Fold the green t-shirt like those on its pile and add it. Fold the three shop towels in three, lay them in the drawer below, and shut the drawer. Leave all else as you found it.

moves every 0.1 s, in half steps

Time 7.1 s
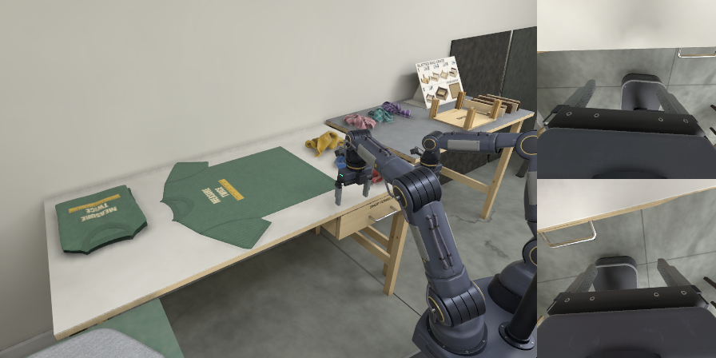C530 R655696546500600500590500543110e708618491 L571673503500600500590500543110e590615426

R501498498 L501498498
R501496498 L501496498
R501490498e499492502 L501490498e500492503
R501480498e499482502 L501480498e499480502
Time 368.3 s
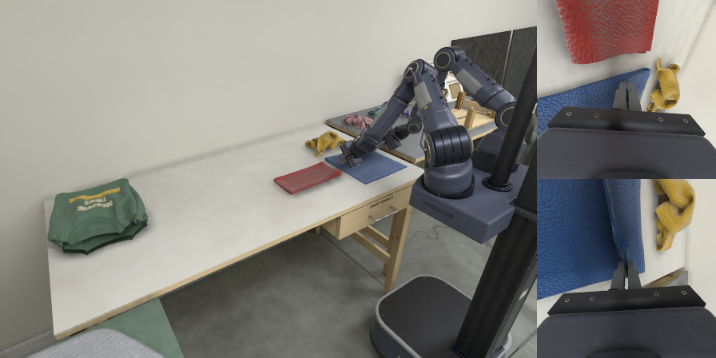C530 R627687639435567537461429559005e680573601 L580687604469570564462429559003e637578561

hold
hold
R502498494 L502498491
R505498491 L502498484
R505498491 L501498486
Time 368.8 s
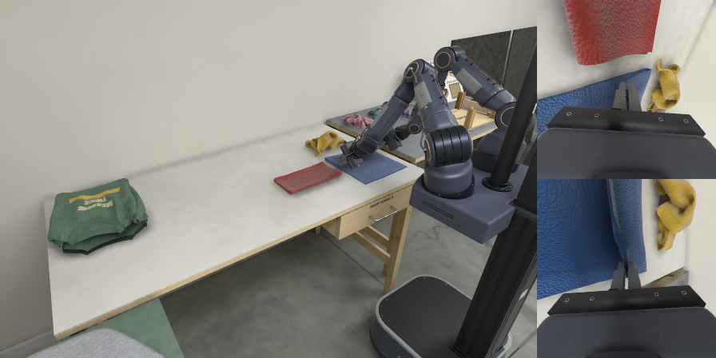C530 R628687638436567537461429559005e680572601 L580687602469570564462429559003e637578561

R502498494500500500510 L500498490500500500510
R501498496500500500505 L501498493500500500507
hold
R501498498
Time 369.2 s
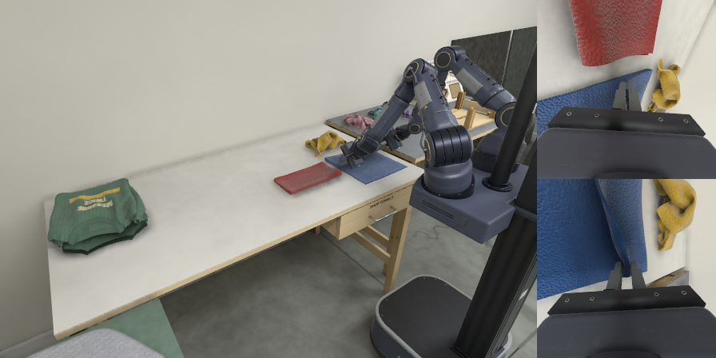C530 R628687638436567537461430560015e680572601 L580687601469571564462429559003e637578561

hold
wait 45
R501498498500500500507 L500500497500500500508
hold
R500498497
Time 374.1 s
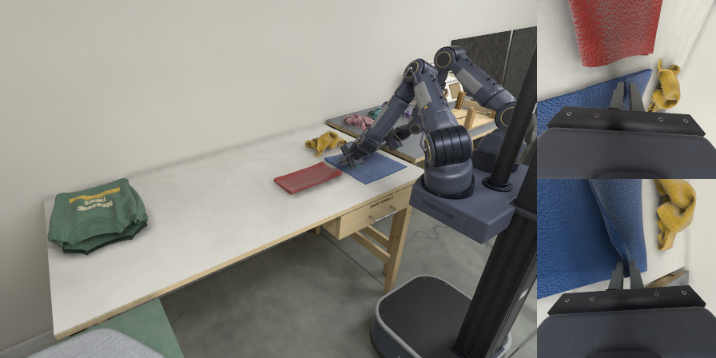C530 R628687638436567537461430560010e680572601 L580687601469570564462429559009e637578561

L501498498
hold
hold
R501498498502500501506 L501498498500500500506
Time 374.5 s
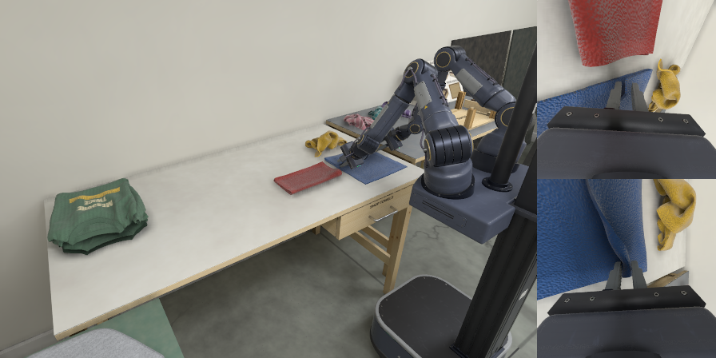C530 R628687638436567537461430560017e680572601 L580687601469570564462429559017e637578561

L502498497
R502500494500500500503 L502498494500500500503
R503500492 L503498492
R505498491 L505498491
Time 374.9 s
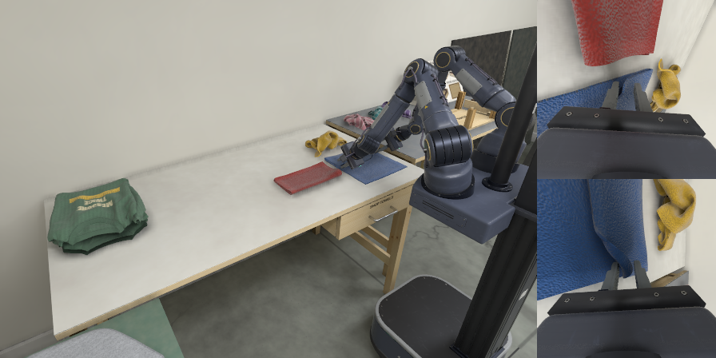C530 R628687637435566537462429559026e680572601 L580687600469571564462429560026e637578561

R508496486 L508498486
R512496481 L510498480e512504501
R514498478 L514500475e516504502
R515500474 L515500474e514504501
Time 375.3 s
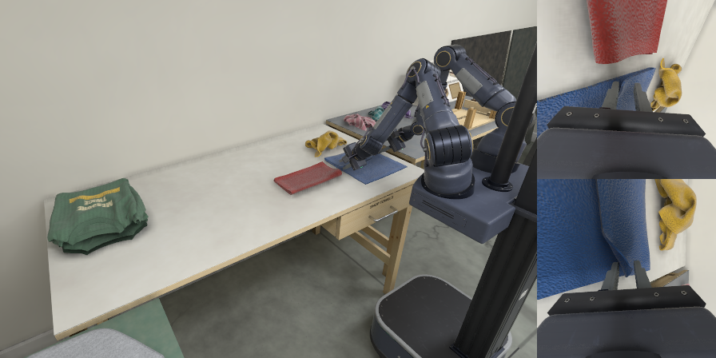C530 R631687634435566537462429559026e680571600 L583687597469570564462429559026e640578561

R518498471 L518498471e514502498
R518496471 L518498471e514500498
R516496470 L518498471e513500500
R515498471500500500503 L517498472500500500503e511500499
